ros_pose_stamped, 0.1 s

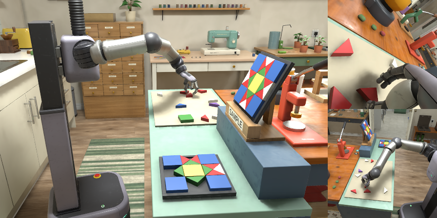R 599 -92 840, 0 0 -100, 63 -78 0, 35, tips 13 15 105, 20 63 105, 5 63 105, -8 34 56. Base. Camera 5 -1356 1269, 31 88 -36, 94 -33 0
pose: {position: {x: 0.5989, y: -0.0918, z: 0.8396}, orientation: {x: -0.942, y: -0.335, z: 0.001, w: 0.001}}
gripper: {position: 0.0353}
thumb: {thumb_x: 0.0128, thumb_y: 0.0151, thumb_z: 0.1045}
index: {index_x: 0.0201, index_y: 0.0628, index_z: 0.1054}
middle: {middle_x: 0.0053, middle_y: 0.0631, middle_z: 0.1053}
ring: {ring_x: -0.0083, ring_y: 0.0336, ring_z: 0.0557}
base: {forward: 0.0000, left: 0.0000, turn_left: 0.000}

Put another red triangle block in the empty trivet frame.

pose: {position: {x: 0.5985, y: -0.0918, z: 0.8306}, orientation: {x: -0.942, y: -0.335, z: 0.001, w: 0.001}}
gripper: {position: 0.0295}
thumb: {thumb_x: 0.0128, thumb_y: 0.0196, thumb_z: 0.1045}
index: {index_x: 0.0201, index_y: 0.0593, index_z: 0.1054}
middle: {middle_x: 0.0053, middle_y: 0.0596, middle_z: 0.1053}
ring: {ring_x: -0.0083, ring_y: 0.0335, ring_z: 0.0558}
base: {forward: 0.0001, left: 0.0001, turn_left: 0.000}
